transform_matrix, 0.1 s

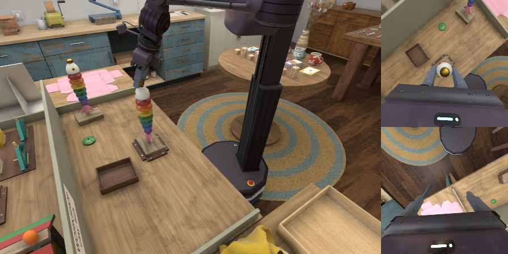R 460 -219 448, 1 -1 -100, -1 100 -1, 110. L 525 340 309, 35 -13 -93, -34 -94 0, 39. Camera 434 1017 626, -10 -78 -61, -99 12 0
right matrix: -1.000 -0.006 0.006 0.460 -0.006 1.000 -0.006 -0.219 -0.006 -0.006 -1.000 0.448; gripper: 0.110
left matrix: 0.874 -0.342 0.346 0.525 -0.317 -0.940 -0.130 0.340 0.369 0.004 -0.929 0.309; gripper: 0.039

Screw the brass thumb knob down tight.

right matrix: -1.000 -0.005 0.005 0.460 -0.005 1.000 -0.006 -0.219 -0.005 -0.006 -1.000 0.448
left matrix: 0.916 -0.342 0.209 0.524 -0.332 -0.940 -0.081 0.340 0.224 0.004 -0.975 0.308
